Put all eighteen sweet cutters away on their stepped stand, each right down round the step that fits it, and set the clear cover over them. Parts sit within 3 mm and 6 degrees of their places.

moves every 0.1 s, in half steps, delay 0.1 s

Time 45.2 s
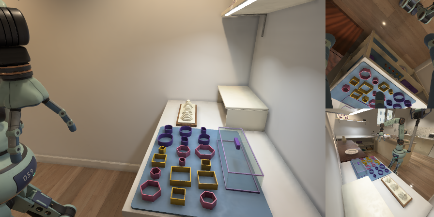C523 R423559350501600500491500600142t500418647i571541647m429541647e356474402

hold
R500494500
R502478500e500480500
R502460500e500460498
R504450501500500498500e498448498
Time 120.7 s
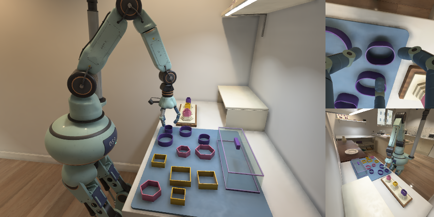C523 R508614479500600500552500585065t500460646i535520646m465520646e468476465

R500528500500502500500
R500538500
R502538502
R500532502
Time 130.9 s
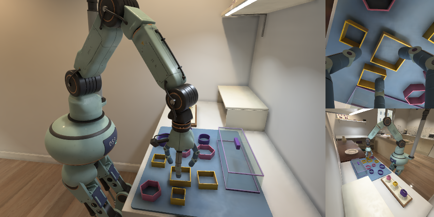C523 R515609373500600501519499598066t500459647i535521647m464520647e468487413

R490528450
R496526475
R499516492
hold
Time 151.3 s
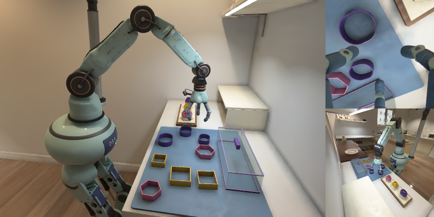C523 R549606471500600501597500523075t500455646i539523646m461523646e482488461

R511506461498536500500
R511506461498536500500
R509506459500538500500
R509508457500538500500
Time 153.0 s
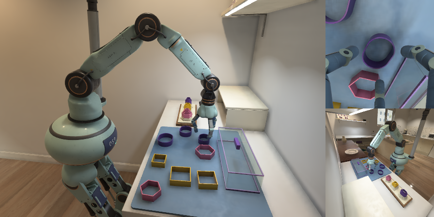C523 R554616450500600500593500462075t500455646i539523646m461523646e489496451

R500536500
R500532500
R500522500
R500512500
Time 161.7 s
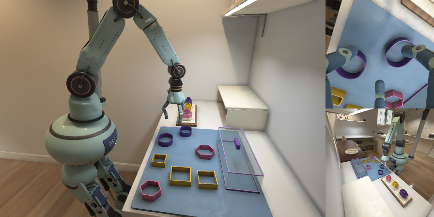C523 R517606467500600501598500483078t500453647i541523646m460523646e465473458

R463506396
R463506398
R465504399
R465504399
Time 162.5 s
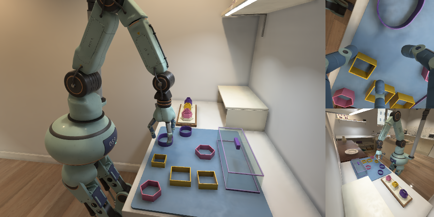C523 R501608422500600501598500483078t500453647i541523646m460523646e460471438

R476522427
R486528453
R492528476
R497518491
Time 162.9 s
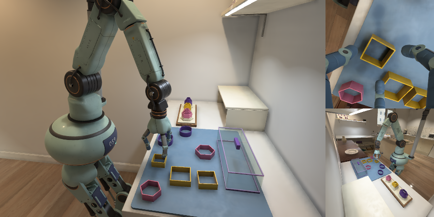C523 R498614410500600500598500483078t500453647i541523646m460523646e462475431

hold
hold
hold
R500512500500502500500
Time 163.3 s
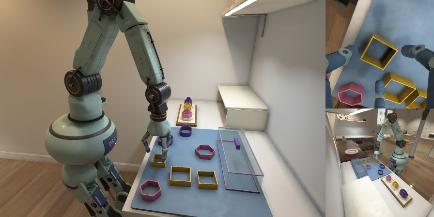C523 R498614410500600500598500483078t500453647i541523646m460523646e463475431

R500526498
R500536498
R498538498
R498532500
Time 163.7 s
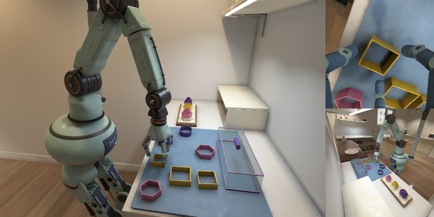C523 R497622410499600500598501482078t500453647i541523646m460523646e468479428

R500522500
R500512500
hold
hold
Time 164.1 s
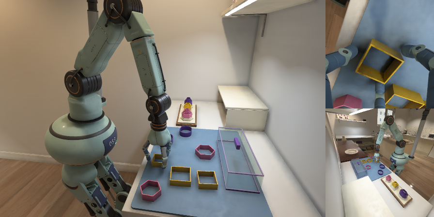C523 R497625410500600500598500482078t500453647i541523646m460523646e470481427

Rt500506500i495497500m505497500
Rt500502500i498499500m502499500
Rt500505499i493497499m506496499
Rt500505500i496498500m504497500
Ri496498500m504498500
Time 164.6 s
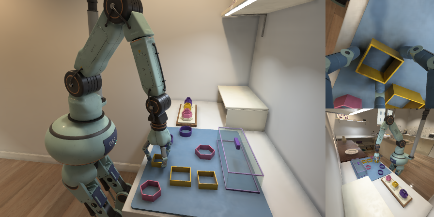C523 R497625410500600500598500482068t500457646i536521646m464521646e470481427

Rt500504501i501500501m499501501
Rt500501500i499500500m501500500
Rt500503499i495497499m505497499
Rt500506498i490495498m510494498
Rt500507498i489494497m511494497
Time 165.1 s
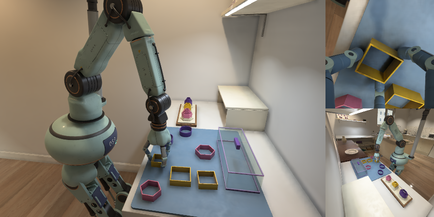C523 R497625410500600500598500482062t500462646i535519646m465519646e470481427

R500496500i490495498
R500478500
R501458504m510496498
R508436522
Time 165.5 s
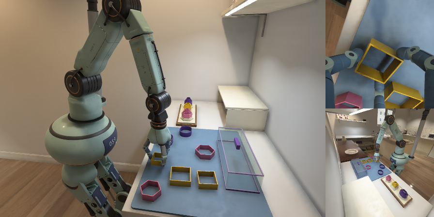C523 R498620410500600500598500482060t500463646i534519646m466518646e467478429

R519426546
R528444572
R535466591
R540482600
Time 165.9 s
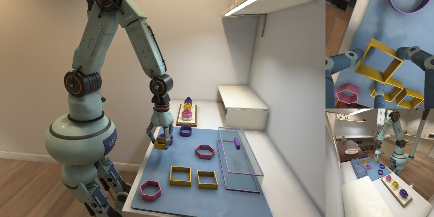C523 R503608425500600499598500482060t500463646i534519646m466519646e460471440

R539488602
R541490604
R541490604
R541490602
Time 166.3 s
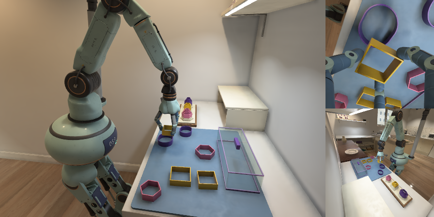C523 R511605447500600499598500482060t500463646i534519646m466519646e462471450

R539492602
R541492604
R541492604
R539490602
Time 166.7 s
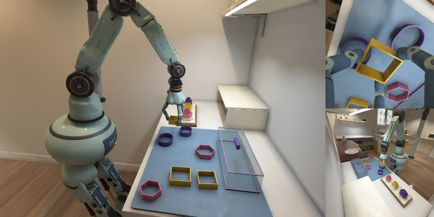C523 R520603470500600499598500482060t500463646i534519646m466519646e465473460

R539490602502498498500
R541492602
R539492602
R541490602
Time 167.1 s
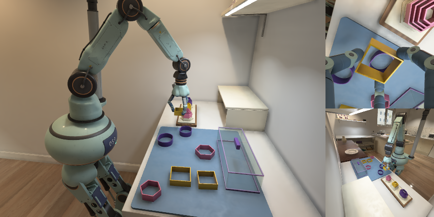C523 R528601492500600500598500482060t500463646i534519646m466519646e470478469

R541490604
R539492602
R541492604
R541494604
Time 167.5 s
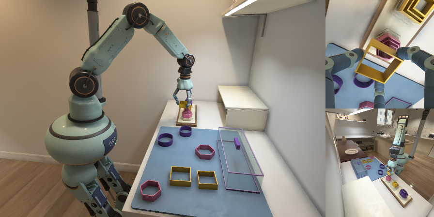C523 R536598515500600500598500482060t500463646i534519646m466519646e475486481

R538500600i489496498
R531518582
R524536563
R515540533
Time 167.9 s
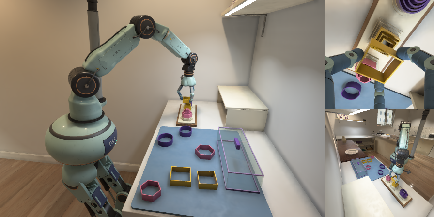C523 R543602534500600500598500482060t500464646i534519646m466519646e480497491

R504534511
R500520500
hold
hold
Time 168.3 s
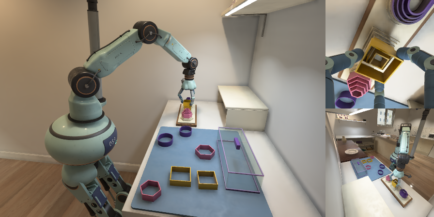C523 R543607535500600501598500482060t500464646i534519646m466519646e481500493

hold
R500514498
R502530498
R502536500
R500534500500498500500
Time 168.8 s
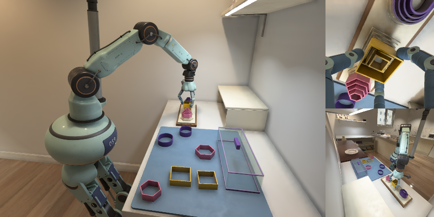C523 R544611535500600501598500482060t500464646i534519646m466519646e483503493

R500528500
R500520500
R500510500
hold
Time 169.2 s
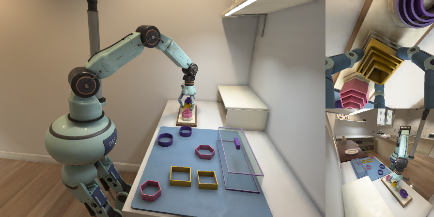C523 R544616535500600501599500483060t500464646i534519646m466519646e484505494

hold
Rt500504499i492497498m508497498
Rt500501500i497499500m503499500
Rt500499500i501501500m499501500
Rt500497500i503502500m497502500
Rt500495500i504502500m496502500
Rt500492500i506504500m494504500
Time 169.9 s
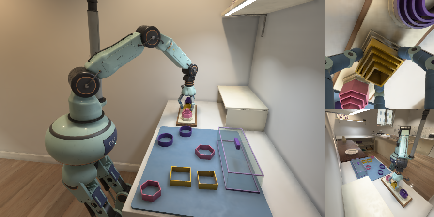C523 R544616535500600501599500483066t500460646i536521646m463520646e484505494

Ri504503500m496503500
Rm498502500
R500498500t500498501
R500480500
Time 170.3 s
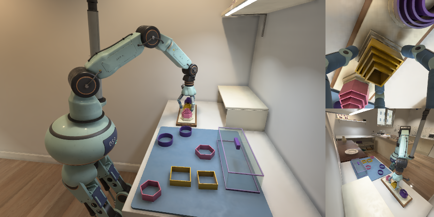C523 R544616535500600501599500483077t500454646i540523646m460523646e484505494

R499458496
R490438476
R482432450500498500500
R475454423500496500500
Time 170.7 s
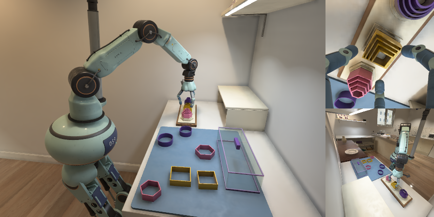C523 R542604530501600501599500484077t500453647i540523646m460523646e480495489

R468482403500494502500
R465498397500494502500
R465502397500494500500
R463504394498492502500
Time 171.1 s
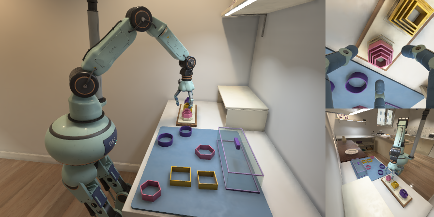C523 R535602508501600502599499488077t500453647i540523646m460523646e475484477

R463504396498492502500
R465504399500492500500
R465504399500492500500
R463504396498490502500
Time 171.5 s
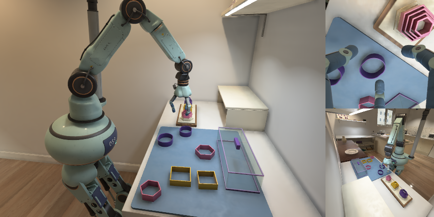C523 R527603485501600502600499495077t500453647i540523646m460523646e470477466

R465504397498490502500
R465504395498490502500
R465506395498490500500
R465506399498492500500
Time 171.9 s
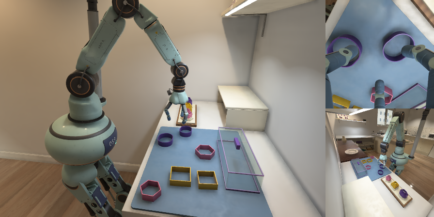C523 R521604465500600501600500502077t500453647i540523646m460523646e467474458

R463504396500492502500
R463504396500490502500
R465504395498490500500
R465504397498490500500
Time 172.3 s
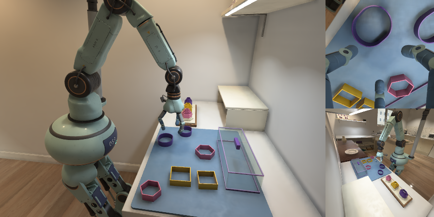C523 R512605439500600501600500510077t500453647i540523646m460523646e463472446

R465504397498490502500
R466506399498492502500
R465506397498492500500
R465504395498492500500
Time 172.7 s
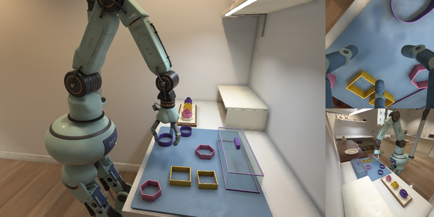C523 R505607416500600501599499517077t500453647i540523646m460523646e460472436

R465504395498492502500
R467504395498492502500
R467506395498492500500
R465506395498492500500
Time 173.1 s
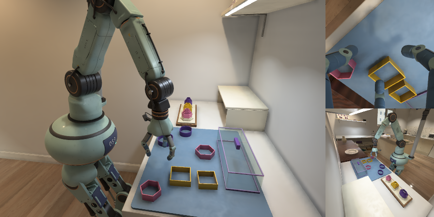C523 R497607393500600501597499523077t500453647i540523646m460523646e458474425

R467508397498492502500
R469516407498494502500
R476524425
R486528451498498500500
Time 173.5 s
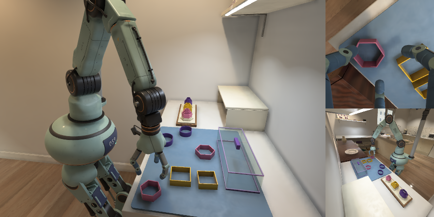C523 R491611373500600500596500527077t500453647i540523646m460523646e457479414

R492526474
R498516489
hold
hold
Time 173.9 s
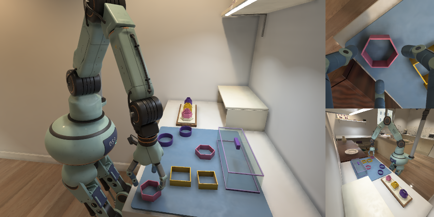C523 R490614370500600500596500528077t500453647i540523646m460523646e459481410

hold
R500514500
R500528500
R500538500
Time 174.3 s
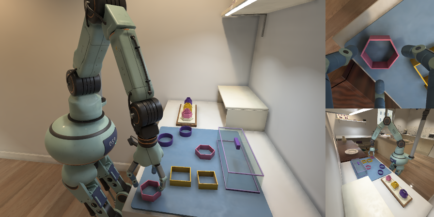C523 R490617370500600500596500528077t500453647i540523646m460523646e460483409

R500538502
R500530502
R500522500
R500512500
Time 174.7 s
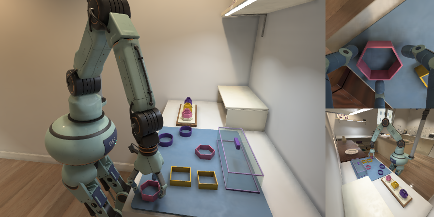C523 R490624370500600500596500528077t500453647i540523646m460523646e463487406

R500504500
hold
hold
Rt500505500i496497500m504498500
hold
